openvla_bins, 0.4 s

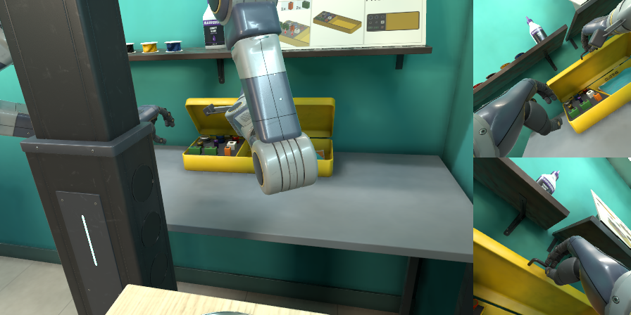R 55 -192 1052, 23 8 97, 6 -100 7, 2, tips 15 38 124, 23 54 125, 7 54 125, -10 41 61, -22 40 56. L -204 -75 991, 37 42 83, -24 91 -35, 39, tips 15 -20 124, 24 -74 126, 6 -74 125, -10 -40 66, -21 -39 59. Base. Camera 480, -6 -92 -39

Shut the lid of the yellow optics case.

127 142 123 123 128 128 0 128 128 128 128 128 128 128 128 128 128 128 128 128 128 128 128 128 128 128 128 128 103 128 128 128 128 128 128 128 128 128 128 128 128 128 128 128 128 128 128
